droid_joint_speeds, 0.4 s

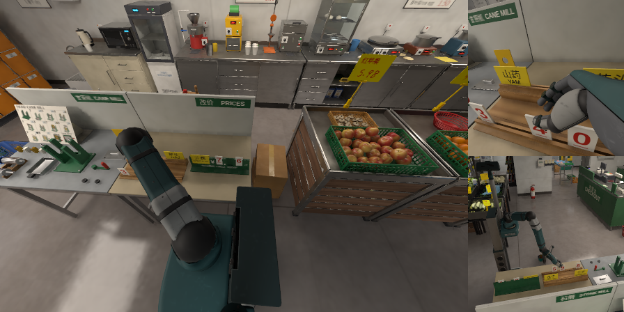R joints 46 65 99 -42 62, 537 -445 898, 75 -1 -66, -2 -100 0, 18, tips 15 31 125, 24 65 126, 6 64 126. Torso joints 762. Base. Head -86 50. Camera -55 96 1710, 4 -64 -77, -100 -7 0

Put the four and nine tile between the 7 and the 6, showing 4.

[-0.04, 0.20, -0.22, 0.02, 0.00, 0.92, 0.000, 0.001, -0.001, 0.000, -0.012, -0.001, 0.000, -0.010, -0.001, 0.000, 0.000, 0.000, 0.000, 0.00, 0.00]
